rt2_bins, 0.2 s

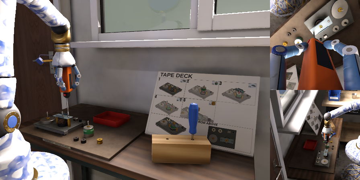R 336 291 217, 3 3 -100, 67 74 5, 40, tips 0 -25 144, 26 16 146, -25 14 145. Base. Camera 45 -561 377, 60 77 -20, 79 -62 -1

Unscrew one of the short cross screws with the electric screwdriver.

0 128 128 128 128 128 128 209 128 128 128 128 128 128 128 128 128 128 128 128
